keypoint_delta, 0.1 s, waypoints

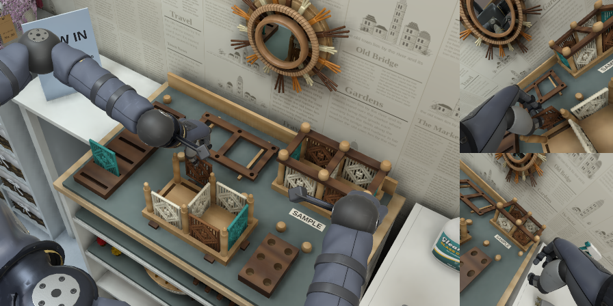R 237 913 585, 0 100 1, 46 -1 89, 9, tips 15 30 124, 15 64 125, 6 44 74, -10 40 66, -21 39 59. L -60 994 831, 2 100 3, -56 4 -83, 3, tips 15 -36 125, 24 -54 126, 6 -55 125, -10 -42 56, -22 -42 51. Base. Camera 1931, 1 76 65, 100 -1 0

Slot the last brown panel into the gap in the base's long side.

R500500500497499496502499504t499501500i500499500m500500500r500500500l500500500 L500500500502500504497500496t502486496i498508497m500506497r500500500l501501500 B500500500
